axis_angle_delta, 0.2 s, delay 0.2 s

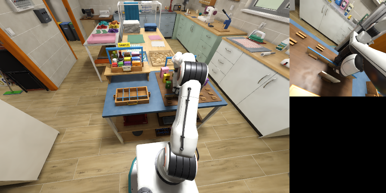R 553 -214 49, -2 0 -100, -100 0 2, 0, tips 21 54 177, 34 75 178, 9 76 178, -14 57 93, -30 55 84. Base. Camera 19 147 686, 64 -7 -76, -11 -99 0

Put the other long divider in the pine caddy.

position: 0.1 0.1 1.7; gripper: 0.0; thumb: 0.5 4.1 -1.9; index: -0.6 -2.2 -1.0; middle: -0.1 -1.8 -1.1; ring: 0.0 0.0 -0.7; little: 0.1 0.1 -0.5
base: 0.0 0.0 0.0
